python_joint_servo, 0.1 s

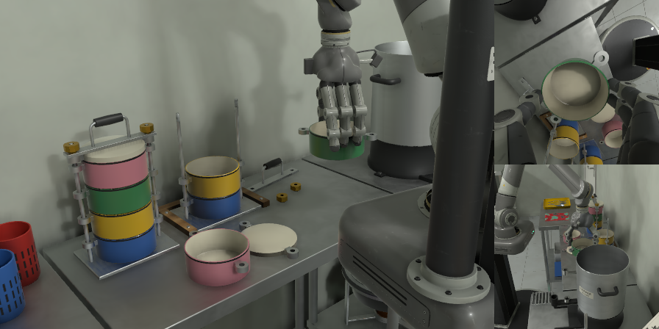R joints -55 21 -70 119 6 65 150, 490 -45 190, 0 0 -100, -96 26 0, 113, tips 0 -71 176, 30 62 178, 0 65 178, -30 102 173. Torso joints 674. Camera -450 570 559, 85 -37 -38, -41 -91 -4
arm.servo_j([-0.958, 0.359, -1.220, 2.080, 0.102, 1.140, 2.618])
arm.gripper.move(0.113)
arm.move_thumb(0.000, -0.071, 0.176)
arm.move_index(0.030, 0.062, 0.178)
arm.move_middle(0.000, 0.065, 0.178)
arm.move_ring(-0.030, 0.102, 0.173)
torso.move(0.674)

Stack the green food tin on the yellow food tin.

arm.servo_j([-1.086, 0.285, -1.214, 2.037, -0.015, 1.201, 2.577])
arm.gripper.move(0.098)
arm.move_thumb(0.000, -0.066, 0.176)
arm.move_index(0.030, 0.059, 0.179)
arm.move_middle(0.000, 0.057, 0.178)
